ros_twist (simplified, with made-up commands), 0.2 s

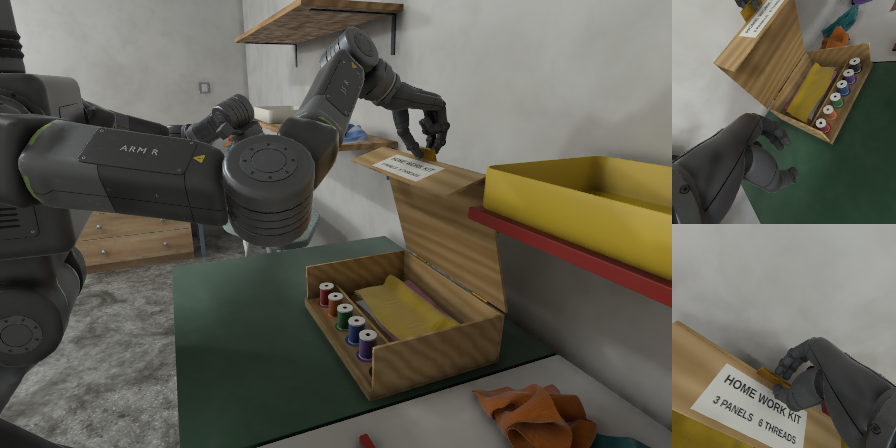R 655 -137 376, 32 1 -95, 95 2 32, 13, tips 15 33 124, 24 61 125, 6 61 125, -10 41 63, -22 40 58. L 441 114 233, 0 0 -100, -87 50 0, 34, tips 15 -22 125, 24 -71 126, 6 -72 126, -10 -41 66, -21 -39 60. Base. Camera 220 -794 492, 35 88 -32, 93 -37 -1

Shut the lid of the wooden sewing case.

right_twist: {linear: {x: -0.028, y: 0.000, z: -0.008}, angular: {x: 0.03, y: -0.04, z: -0.02}}
right_gripper: {position: 0.014}
right_thumb: {thumb_x: 0.000, thumb_y: 0.000, thumb_z: 0.000}
right_index: {index_x: 0.000, index_y: 0.000, index_z: 0.000}
right_middle: {middle_x: 0.000, middle_y: 0.000, middle_z: 0.000}
right_ring: {ring_x: 0.000, ring_y: 0.000, ring_z: 0.008}
right_little: {little_x: 0.000, little_y: 0.000, little_z: 0.000}
left_twist: {linear: {x: 0.000, y: -0.002, z: 0.000}, angular: {x: 0.00, y: 0.00, z: 0.00}}
left_gripper: {position: 0.034}
left_thumb: {thumb_x: 0.000, thumb_y: 0.000, thumb_z: 0.000}
left_index: {index_x: 0.000, index_y: 0.000, index_z: 0.000}
left_middle: {middle_x: 0.000, middle_y: 0.000, middle_z: 0.000}
left_ring: {ring_x: 0.000, ring_y: 0.000, ring_z: 0.000}
left_little: {little_x: 0.000, little_y: 0.000, little_z: 0.000}
cmd_vel: {linear: {x: 0.000, y: 0.000}, angular: {z: 0.00}}
